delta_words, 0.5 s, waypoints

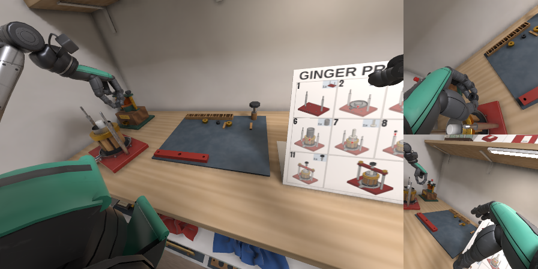R 191 94 99, -48 77 42, -13 -54 83, 96, tips 15 -12 123, 21 106 124, 4 106 125, -13 107 122, -28 104 102. L -325 130 441, 1 100 1, -32 1 -95, 9, tips 15 -36 123, 24 -61 125, 5 -60 124, -10 -43 56, -22 -42 51. Base. Head 46 26. Camera 366, -10 57 81, 99 17 0

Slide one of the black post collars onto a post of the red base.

R right 0 L left 54 up 8 near 21 tipaway 0 close 9t501484495i498509497m500507497r500501500l501500500 B500500500 E499500
